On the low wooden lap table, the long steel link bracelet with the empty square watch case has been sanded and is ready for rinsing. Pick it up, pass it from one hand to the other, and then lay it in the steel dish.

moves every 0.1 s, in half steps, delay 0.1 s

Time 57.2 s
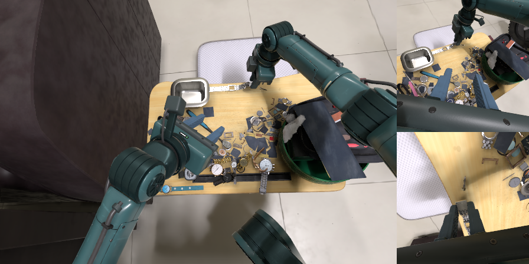C569 R525677354483599501500501400018e564603288 L493620295545567559579500439040e436599196

R500394500
R498380499497498501500
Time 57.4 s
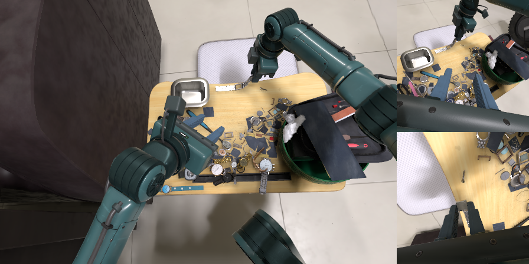C569 R525666354483599501500501400018e569601288 L493620295545567559579500439040e436599196

R498374496
R493370488498494503500
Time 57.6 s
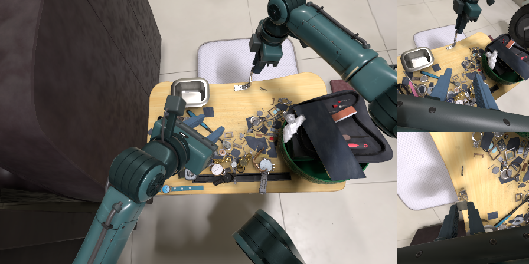C569 R525652354483599500501500400018e573598289 L493620295545567559579500439040e436599196

R487378477497486505500
R477388458496478507500
